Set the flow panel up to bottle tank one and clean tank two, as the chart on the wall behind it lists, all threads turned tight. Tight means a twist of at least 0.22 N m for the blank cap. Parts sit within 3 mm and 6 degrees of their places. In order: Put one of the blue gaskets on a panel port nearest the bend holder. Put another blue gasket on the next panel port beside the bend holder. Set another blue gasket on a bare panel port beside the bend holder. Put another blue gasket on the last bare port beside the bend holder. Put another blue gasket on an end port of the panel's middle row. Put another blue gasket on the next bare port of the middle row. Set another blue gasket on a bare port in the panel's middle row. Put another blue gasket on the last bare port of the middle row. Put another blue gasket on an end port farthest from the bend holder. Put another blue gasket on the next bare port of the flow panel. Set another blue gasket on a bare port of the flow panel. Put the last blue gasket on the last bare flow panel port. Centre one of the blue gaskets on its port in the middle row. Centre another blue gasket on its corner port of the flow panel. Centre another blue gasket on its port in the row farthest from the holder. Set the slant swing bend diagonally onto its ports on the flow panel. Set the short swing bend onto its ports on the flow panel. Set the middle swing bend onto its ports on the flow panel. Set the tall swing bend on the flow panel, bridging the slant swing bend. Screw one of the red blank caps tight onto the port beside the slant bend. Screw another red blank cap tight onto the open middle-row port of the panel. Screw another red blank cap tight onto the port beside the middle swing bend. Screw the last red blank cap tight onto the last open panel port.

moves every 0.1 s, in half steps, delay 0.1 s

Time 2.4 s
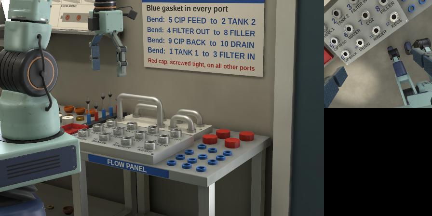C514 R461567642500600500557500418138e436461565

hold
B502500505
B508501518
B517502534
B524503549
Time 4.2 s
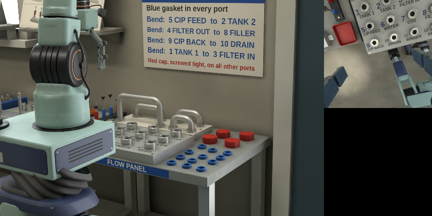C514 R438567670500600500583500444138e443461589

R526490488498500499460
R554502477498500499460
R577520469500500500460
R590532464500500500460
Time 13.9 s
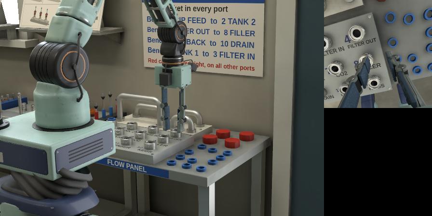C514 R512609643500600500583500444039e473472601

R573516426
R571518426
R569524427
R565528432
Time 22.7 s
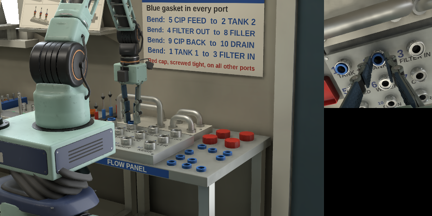C514 R474613690500600500583500444032e458484627

hold
R500494500
R500482500
R500476500
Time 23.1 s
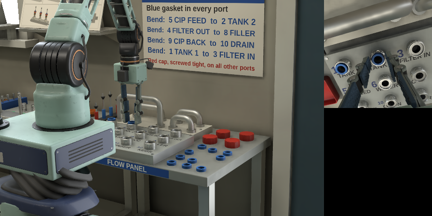C514 R474612690500600500583500444036e458483626

R500478500500500500503
R500486500
hold
hold
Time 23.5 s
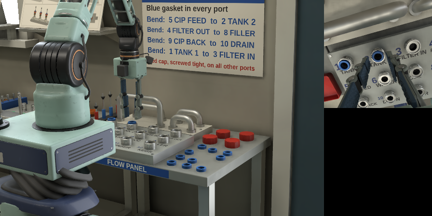C514 R474608690500600500583500444039e458481625

R500500500
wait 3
R505490495
R516480486
R538478465
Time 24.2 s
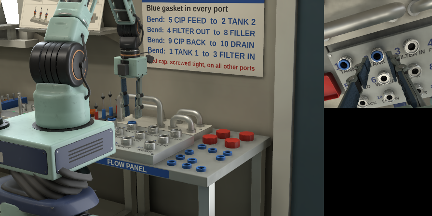C514 R475607689500600500583500444039e458481624

R557482447
R573490435
R577496429
R579502430
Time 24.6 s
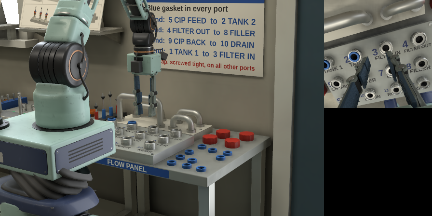C514 R490604675500600501583500444039e464475614

R579504430
R579508430
R577510429
R577512429
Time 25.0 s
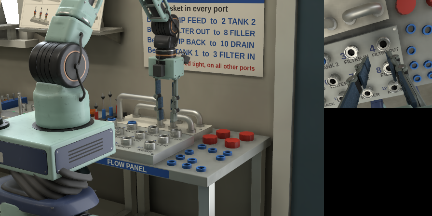C514 R506605661500600500583500444039e469474609

R576514431
R579516430
R576518431
R576522433
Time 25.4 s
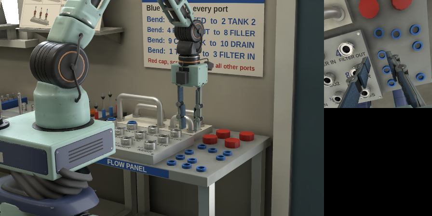C514 R525609644500600500583500444039e480476602

R576526433
R570532438
R562538444
R538536465
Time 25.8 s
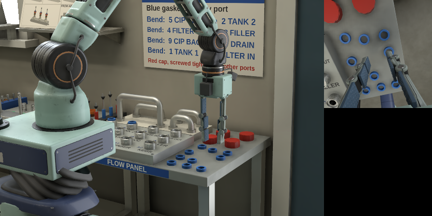C514 R540616630500600500583500444039e490481598

R517528484
R505514495
hold
R500500500500500500500
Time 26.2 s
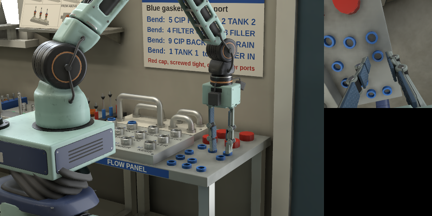C514 R542620627500600500583500444039e493483598

R499500502
R499502502
R500512500
R498520499
R500522500
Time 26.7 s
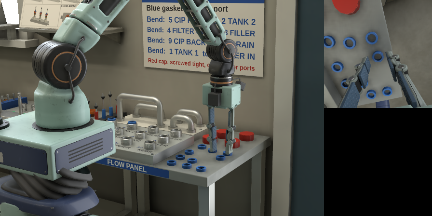C514 R542621628500600500583500444039e494484598

R500518500
R500512500
R500506500
hold
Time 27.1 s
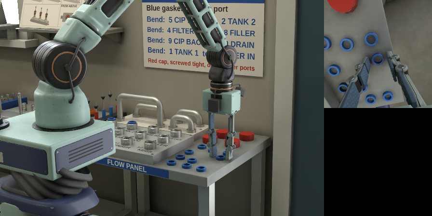C514 R542625628500600500583500444039e495486599

R500500500500500500461
hold
hold
hold
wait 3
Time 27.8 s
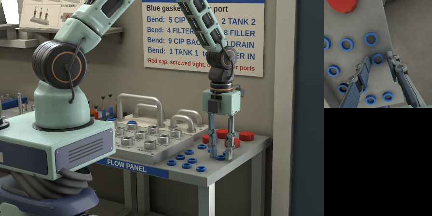C514 R542625628500600500583500444029e496486599

hold
R500498500
R498486501
R492472508
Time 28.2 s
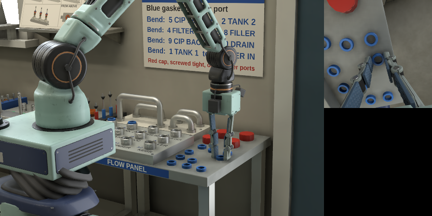C514 R542624628500600500583500444027e495485599

R470458529
R447450550
R434454563
R428464570
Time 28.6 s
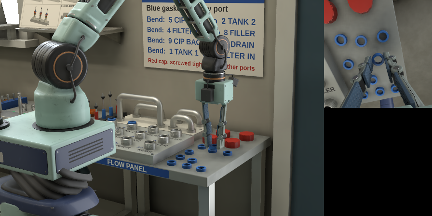C514 R534615635500600500583500444027e485479601

R424470575
R424474575
R424478575
R424482575
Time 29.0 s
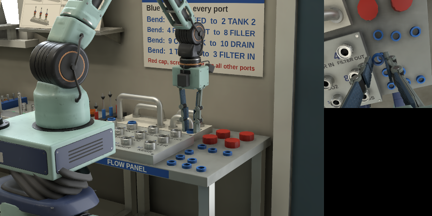C514 R519609650500600500583500444027e477476606

R421488579
R424492577
R425502573
R431514567
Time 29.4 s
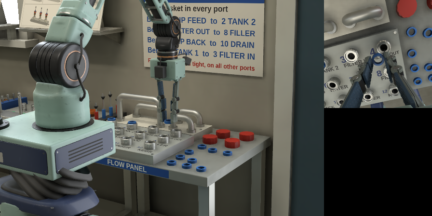C514 R500606669500600500583500444027e467477614

R457522545
R480524522
R495516505
hold
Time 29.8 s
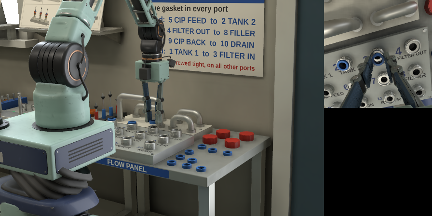C514 R492610677500600500583500444027e466480620

hold
hold
R500504500
R500506500
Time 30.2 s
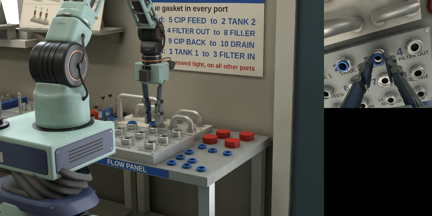C514 R492611677500600500583500444027e466480619

R502506501
R502504501
R500506500
R500508500
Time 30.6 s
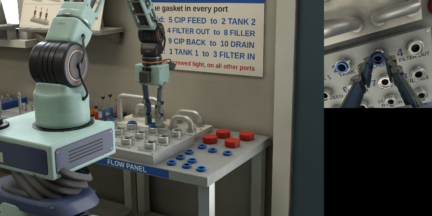C514 R492612677500600500583500444027e466480620

R500506500
R500502500
hold
hold
R500500500500500500510
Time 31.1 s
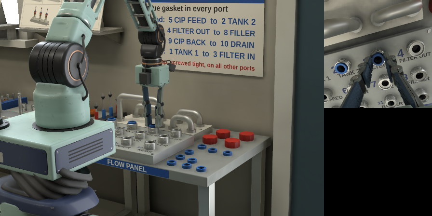C514 R492613677500600500583500444027e466481621

R500500500500500500509
hold
hold
R501494498
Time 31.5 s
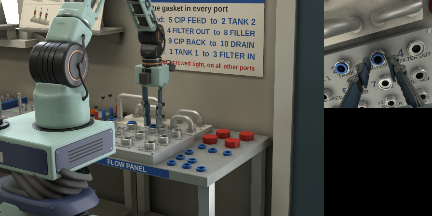C514 R492613677500600500583500444036e466481621

R503480497
R521470485
R550470468
R573478451500500500503
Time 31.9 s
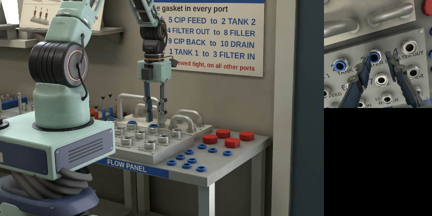C514 R495608675500600500583500444036e466479618

R584488441
R586496440
R589502439
R589510439
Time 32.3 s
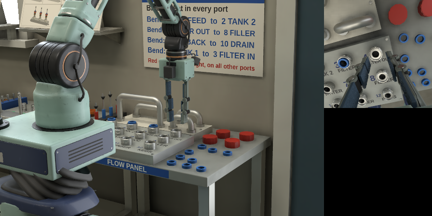C514 R516606660500600500583500444039e475477609

R589514439
R589518439
R588522441
R583530443
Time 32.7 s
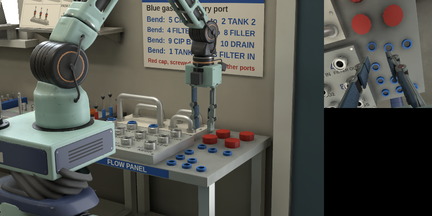C514 R536610647500600500583501444039e486481605

R576538448
R556540459
R530534479
R510522494
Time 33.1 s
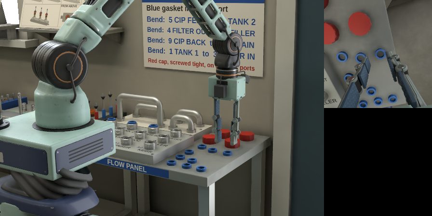C514 R548618638500600500583501444039e495488603

R502510499
hold
hold
hold
R498512499
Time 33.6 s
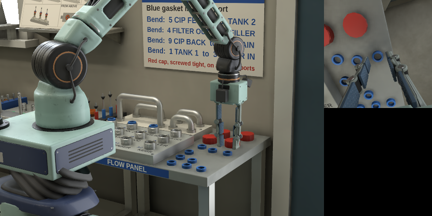C514 R549620638500600500583500444039e496488603

R498522499
R498524499
R500518500
R500512500
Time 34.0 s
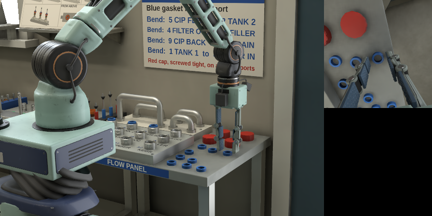C514 R548624637500600500583500444039e497491604

hold
hold
R500500500500500500461
hold
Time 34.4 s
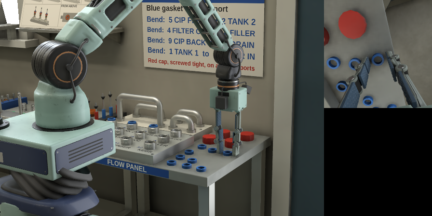C514 R549625637500600500583500444039e498491604

hold
hold
R500498500
R498488501
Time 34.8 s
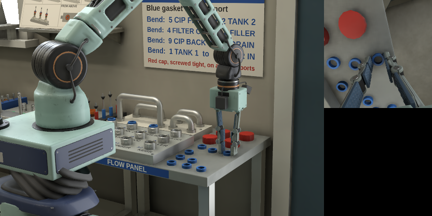C514 R549625637500600500583500444027e498491604

R493476504
R477460515
R459452529
R444452541
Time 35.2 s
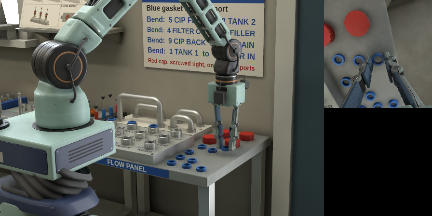C514 R546620639500600500583500444027e494487604

R433458549
R428464551
R426470553
R424478554
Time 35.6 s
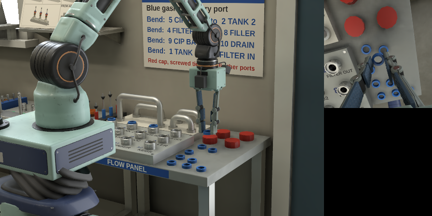C514 R532610649501600500583499444027e484480606

R424486554
R428498551
R439510544
R462520527
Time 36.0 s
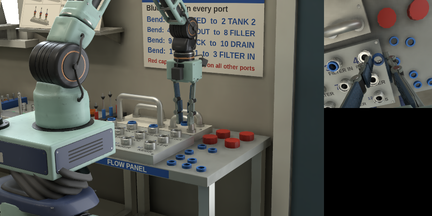C514 R516607661501600500583500444027e475478611

R485522510
R495514503
hold
hold
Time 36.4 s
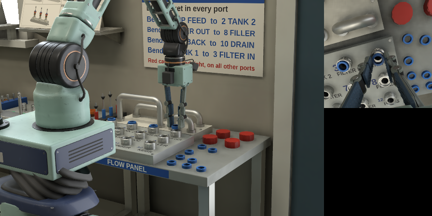C514 R510611665500600500583500444027e474479614

hold
R502502501
R500506500
R500508500
R500506500
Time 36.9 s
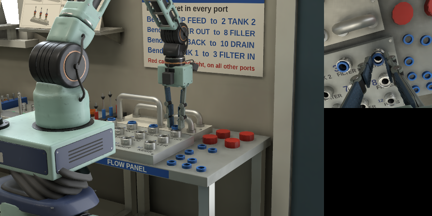C514 R510611665500600500583500444027e474480614

R500506500
R500508500
R500506500
hold
